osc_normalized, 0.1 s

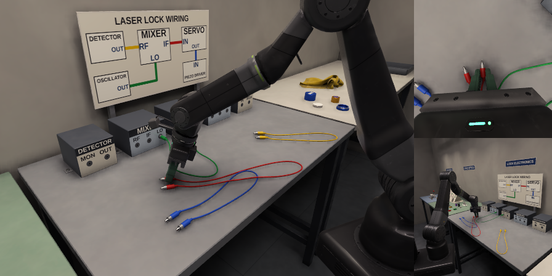R 431 457 18, 12 32 -94, 93 -36 0, 12. Base. Camera -213 598 462, 83 -33 -44, -37 -93 0

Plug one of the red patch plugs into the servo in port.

[0.003, -0.002, 0.067, 0.000, 0.000, 0.000, 1.00, 0.000, 0.000, 0.000]
